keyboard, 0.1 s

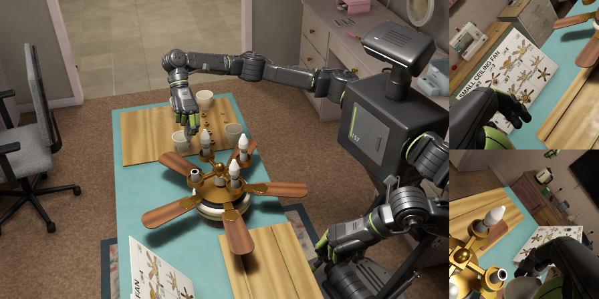R -146 872 1190, -10 99 -13, 44 -7 -90, 26, tips 14 26 124, 24 67 126, 6 67 125, -10 42 56, -22 42 51. L 234 852 652, 0 100 0, 98 0 -18, 48, tips 15 -15 124, 24 -78 125, 6 -79 126, -9 -40 66, -22 -39 60. Base. Camera 1220, -2 63 78, 100 4 0

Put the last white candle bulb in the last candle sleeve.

R> d3 f7 s20 i2 q1 l2 x14
